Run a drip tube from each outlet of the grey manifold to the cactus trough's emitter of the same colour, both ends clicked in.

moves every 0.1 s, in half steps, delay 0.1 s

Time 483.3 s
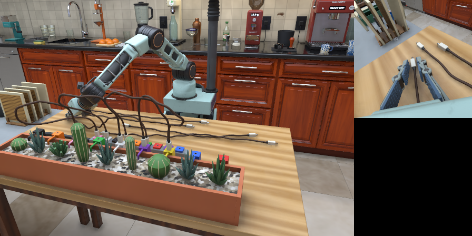C524 R377619527439557555567501574023e472536545

R500502500500500500477
hold
hold
hold
hold
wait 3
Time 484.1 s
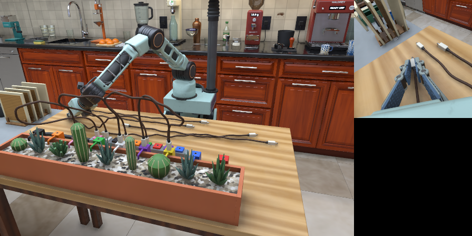C524 R378619527439557555567500574012e472536545

hold
hold
hold
hold
R505472492499500498500
R510440482496502498500
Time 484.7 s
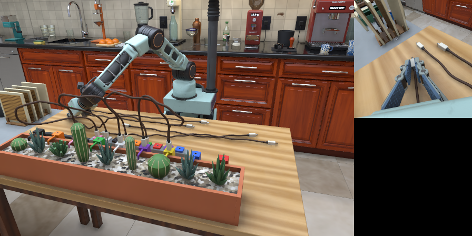C524 R378619527439558555567500574012e472536545

R513410478486508497500
R514398477475514494500
R519392474466520490500
R526396470461522489500
R538406466459522490500
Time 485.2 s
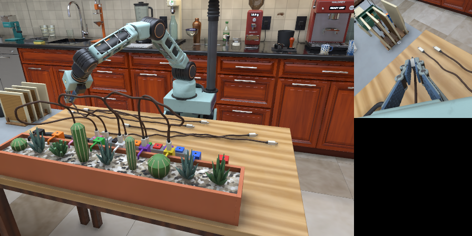C524 R382593520449572548575510565012e474527552

R554412462456524489500
R568434461456524489500
R577450461456524489500
R586466460457524486500
R593478460454526486500
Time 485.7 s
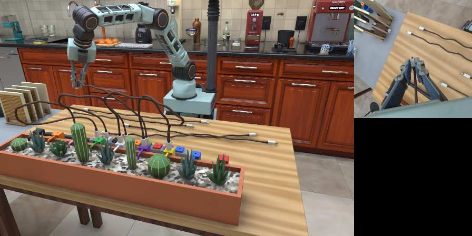C524 R399574510466591523589524539012e477518562

R591484461455526487500
R592486463455524487500
R595488464455524487500
R595490464455524487500
R593492460455524487500
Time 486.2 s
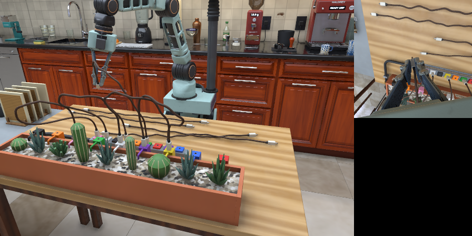C524 R425569500479597489597522507012e489506578

R590496455454524486500
R577502446455522487500
R564512431456522489500
R541524410459522490500
R517534396464518491500
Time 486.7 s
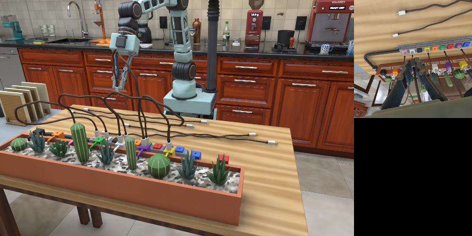C524 R447571482483585451597505476012e501500593

R490542387477510493500
R472544384489504497500
R463544384
R464542393
R468536407
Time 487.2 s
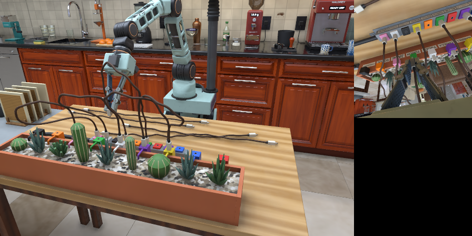C524 R443581455484581443596499471012e493506575

R472532423499500503500
R479522445
R486514462
R490508480
hold
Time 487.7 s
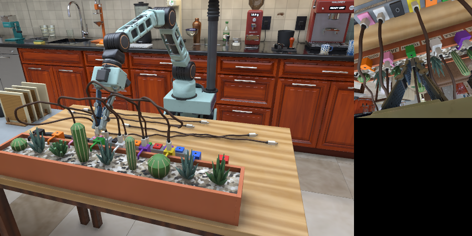C524 R438587438483580443596499470012e486517558

hold
hold
R501506502
R501510502498500501500
R500512500
